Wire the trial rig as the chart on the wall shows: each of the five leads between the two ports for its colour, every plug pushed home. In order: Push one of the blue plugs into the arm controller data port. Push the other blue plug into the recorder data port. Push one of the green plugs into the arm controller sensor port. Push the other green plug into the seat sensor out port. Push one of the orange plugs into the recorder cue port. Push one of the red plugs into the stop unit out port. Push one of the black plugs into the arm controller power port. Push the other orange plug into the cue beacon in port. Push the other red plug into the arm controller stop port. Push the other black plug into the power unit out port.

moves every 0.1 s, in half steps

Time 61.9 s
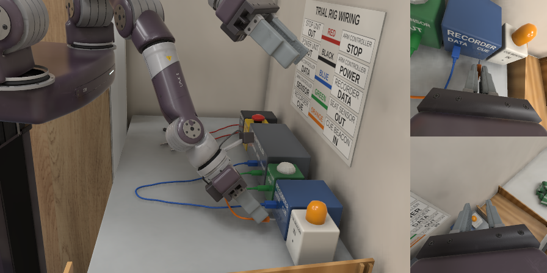C522 R539530392569558457447500415034e443454419 L539613414572568483504473404011e469524461

hold
hold
L504498505499498498500
L509498505
L515498506500498497500
L519496505500496497500
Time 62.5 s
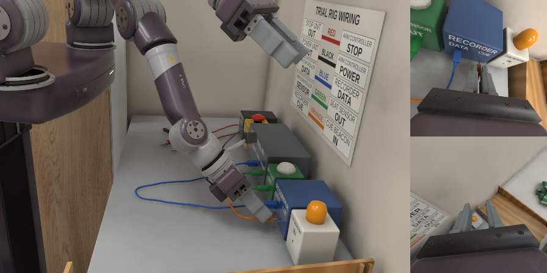C522 R539530392569558457447500415034e443454419 L542613415573567484505472404011e470525462

L517496502
L511498501
hold
hold
hold
L505498504
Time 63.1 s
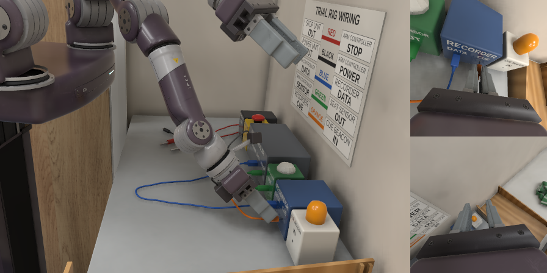C522 R539530392569557457447500415034e443454419 L544613415573567485506472404011e471526461

L511498504
L516496505
L519496505
L522496506
L521496504
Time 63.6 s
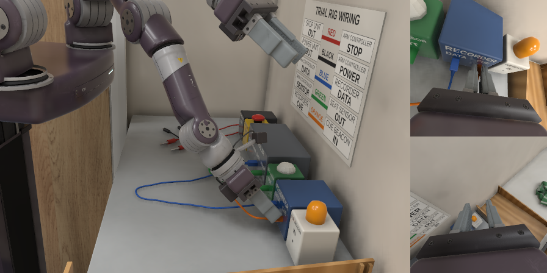C522 R538530392570557457447500415034e443454419 L547613415572567485505472404011e473526462

L516496505
hold
hold
L511496504
L504496505
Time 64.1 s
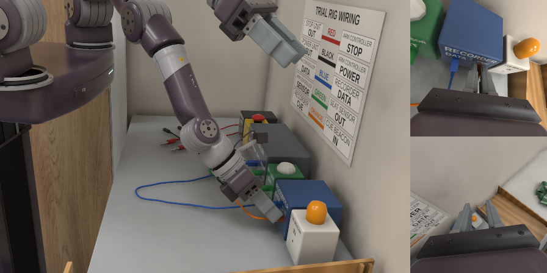C522 R539530392570557457447500415034e443454419 L547613415572567485506472404011e473526462

L498496504
L492496503
hold
hold
hold
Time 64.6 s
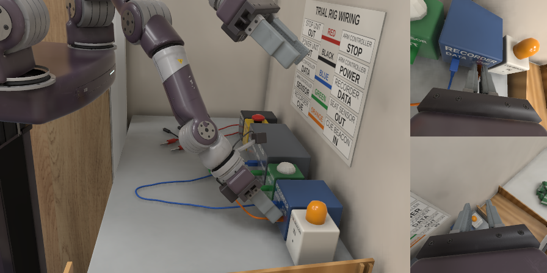C522 R539530392569558457447500415034e443454419 L547613415573566485506472404011e472526462

hold
L492498503500500500523
hold
hold
L498496501
